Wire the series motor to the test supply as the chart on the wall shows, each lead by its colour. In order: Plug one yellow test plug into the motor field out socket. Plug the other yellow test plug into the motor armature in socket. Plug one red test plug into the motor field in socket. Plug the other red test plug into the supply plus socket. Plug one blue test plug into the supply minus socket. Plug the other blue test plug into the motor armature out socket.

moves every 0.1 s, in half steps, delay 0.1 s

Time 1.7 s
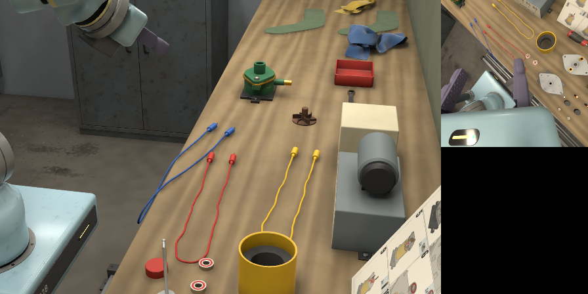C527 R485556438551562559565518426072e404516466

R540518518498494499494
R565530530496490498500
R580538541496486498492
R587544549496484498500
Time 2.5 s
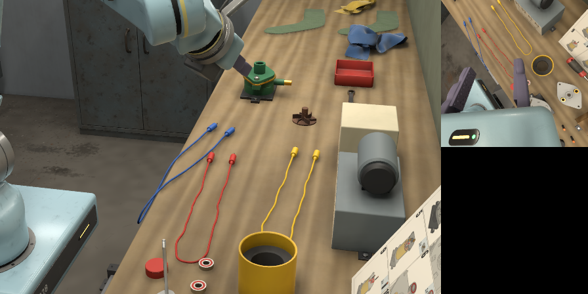C527 R514571455542564565577513438057e423519463

R569550571497488497497
R562552575497488497500
R559554578496488498496
R554554580495490497500
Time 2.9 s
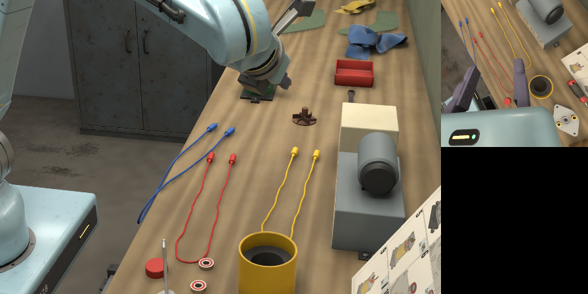C527 R528582471536565567583510445050e436523464

R550556583495490497497
R543556584496490498500
R539558586496488498497
R534558588496488498500
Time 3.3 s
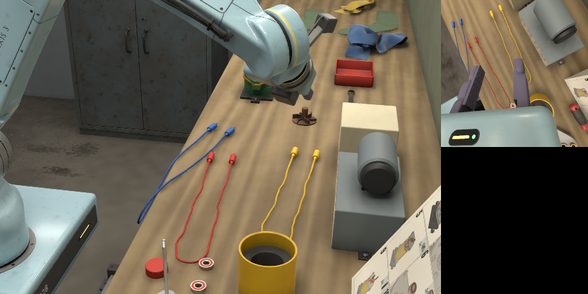C527 R539594489532566568587508452043e447528469

R531560587496490498496
R525560589496492498500
R520562591495490497497
R514562590495490497500
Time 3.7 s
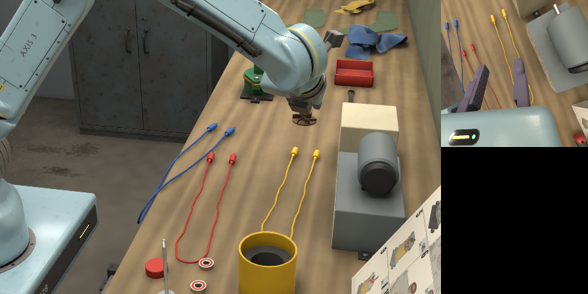C527 R545607509527568568591505459036e458534475

R509562590496492498497
R506562591496492500500
R503564589494492499497
R497566589495490497500
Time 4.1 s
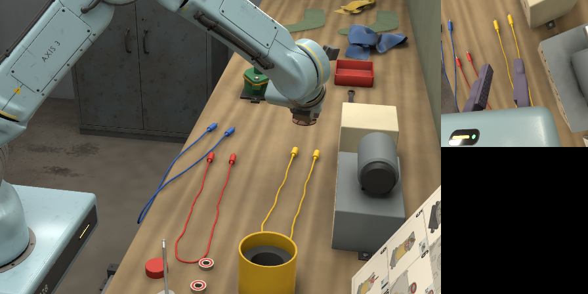C527 R547621528523571567594503465030e466541484

R491566586495490497500
R492566580495492497500
R492568575496494500497
R496568557497496501500
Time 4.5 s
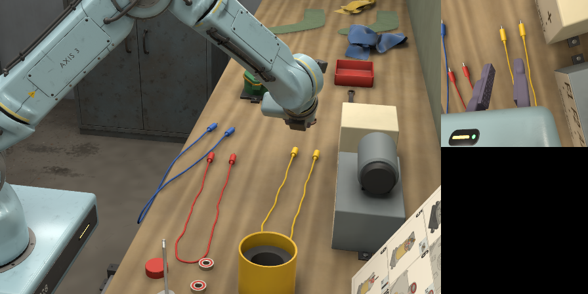C527 R545636547520573566596500471027e472549494

R500566542498498499500
R504558528
R504544520
R502524510
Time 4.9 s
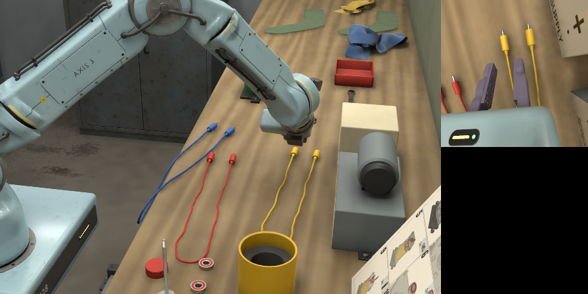C527 R546649555519574565596500472026e477558501

hold
hold
hold
hold
R500500500
